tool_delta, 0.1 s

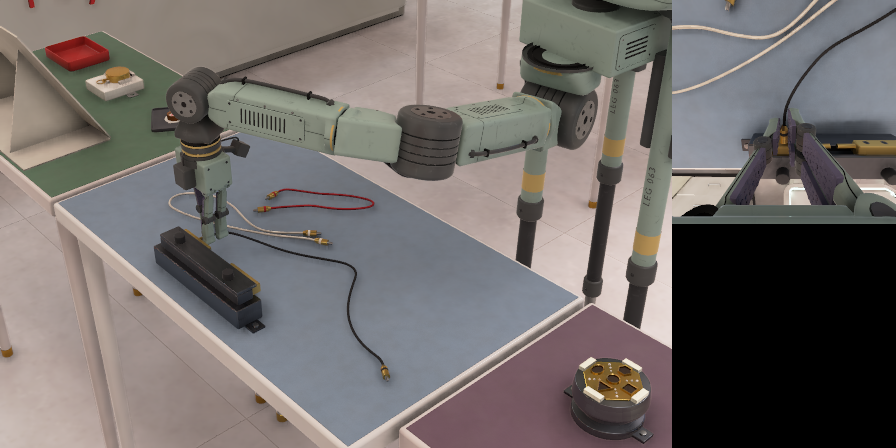R -226 879 1350, 1 100 1, 65 0 -76, 9. Base. Camera 938, -1 54 84, 100 2 0

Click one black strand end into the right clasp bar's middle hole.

R496500500500499500491 B500500500
